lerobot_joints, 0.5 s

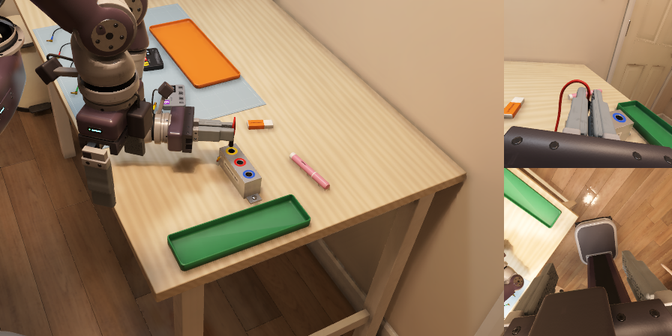R joints -38 17 21 104 0 38 38, 348 38 1123, 0 0 -100, 0 -100 0, 94. L joints 54 77 59 55 -40 -97 173, 406 423 902, 97 25 -3, 25 -97 0, 9. Torso joints 864. Camera 611 -465 1653, -12 72 -68, 97 22 7
{"right_j1.pos": -38.1, "right_j2.pos": 17.1, "right_j3.pos": 21.5, "right_j4.pos": 103.9, "right_j5.pos": 0.0, "right_j6.pos": 37.5, "right_j7.pos": 38.1, "right_grip.pos": 100, "left_j1.pos": 53.9, "left_j2.pos": 77.5, "left_j3.pos": 59.2, "left_j4.pos": 54.7, "left_j5.pos": -39.8, "left_j6.pos": -97.3, "left_j7.pos": 172.6, "left_grip.pos": 9, "t1.pos": 863.6}

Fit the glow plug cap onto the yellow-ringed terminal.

{"right_j1.pos": -38.1, "right_j2.pos": 18.2, "right_j3.pos": 19.7, "right_j4.pos": 105.1, "right_j5.pos": 0.0, "right_j6.pos": 37.1, "right_j7.pos": 38.1, "right_grip.pos": 100, "left_j1.pos": 53.8, "left_j2.pos": 83.0, "left_j3.pos": 52.8, "left_j4.pos": 56.1, "left_j5.pos": -39.8, "left_j6.pos": -97.7, "left_j7.pos": 172.2, "left_grip.pos": 0, "t1.pos": 864.3}
